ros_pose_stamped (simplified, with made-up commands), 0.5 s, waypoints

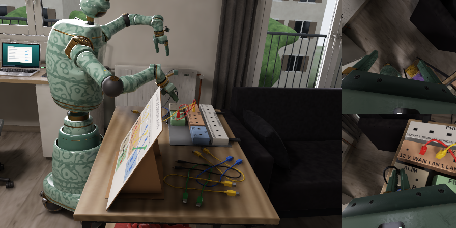R 579 -165 74, 55 32 -77, 50 -86 0, 9. L 503 344 237, 20 15 -97, 57 -82 -1, 110. Base. Camera 477 -1718 582, 5 93 -36, 100 -3 6
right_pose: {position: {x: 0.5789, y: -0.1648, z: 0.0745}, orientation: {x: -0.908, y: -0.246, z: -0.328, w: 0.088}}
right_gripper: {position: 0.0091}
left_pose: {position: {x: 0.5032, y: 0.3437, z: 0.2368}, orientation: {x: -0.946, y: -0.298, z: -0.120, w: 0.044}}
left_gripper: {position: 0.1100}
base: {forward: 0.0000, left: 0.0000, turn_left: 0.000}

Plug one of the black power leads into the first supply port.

right_pose: {position: {x: 0.5773, y: -0.1635, z: 0.0629}, orientation: {x: -0.909, y: -0.246, z: -0.326, w: 0.088}}
right_gripper: {position: 0.0000}
left_pose: {position: {x: 0.5032, y: 0.3439, z: 0.2368}, orientation: {x: -0.946, y: -0.298, z: -0.120, w: 0.043}}
base: {forward: 0.0002, left: 0.0000, turn_left: 0.000}
